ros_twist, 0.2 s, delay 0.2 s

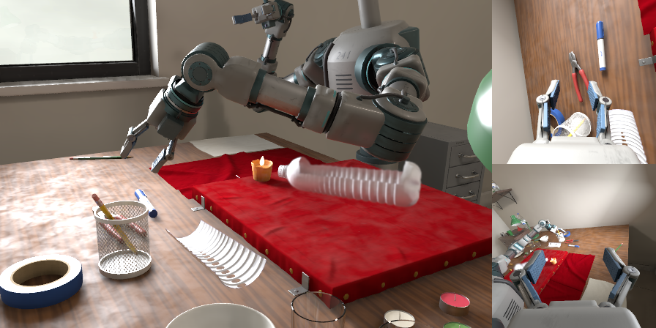R 345 -242 1133, 65 76 -7, 72 -64 -27, 96. L 644 397 880, 52 -36 -77, -85 -11 -52, 50. Base. Camera 592 1272 1124, -15 -95 -29, -99 16 1

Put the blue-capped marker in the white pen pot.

right_twist: {linear: {x: 0.000, y: 0.000, z: 0.000}, angular: {x: 0.00, y: 0.00, z: 0.00}}
right_gripper: {position: 0.096}
left_twist: {linear: {x: -0.010, y: -0.063, z: -0.047}, angular: {x: -0.50, y: 0.56, z: 0.00}}
left_gripper: {position: 0.050}
cmd_vel: {linear: {x: 0.000, y: 0.000}, angular: {z: 0.00}}
